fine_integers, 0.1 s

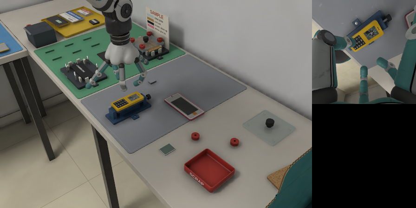R 522 344 133, -1 0 -100, 42 -91 0, 59, tips 0 -39 143, 114 -37 128, 22 30 140, -22 29 140, -114 -37 128. Camera 464 -504 706, 14 77 -62, 98 -21 -3
52165,34413,13275,30656,6795,-89,5863,0,-3889,14302,11365,-3666,12841,2154,2950,13986,-2157,2947,13986,-11362,-3669,12842

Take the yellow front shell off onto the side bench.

52182,34391,12760,30666,6835,-48,5445,0,-3990,14102,11264,-3666,12941,2254,3150,13986,-2257,3146,13986,-11262,-3669,12942
